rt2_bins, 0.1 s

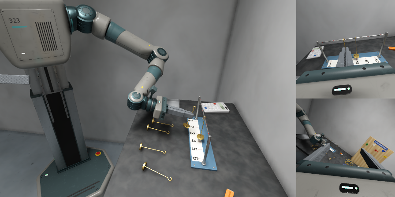R 549 -87 390, 46 88 -7, 83 -40 40, 128. L 625 500 114, 61 76 -23, 78 -63 0, 2. Camera 1058 -3 541, -74 47 -47, 54 84 0

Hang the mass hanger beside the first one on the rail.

0 128 128 128 128 128 128 0 132 134 127 139 119 128 255
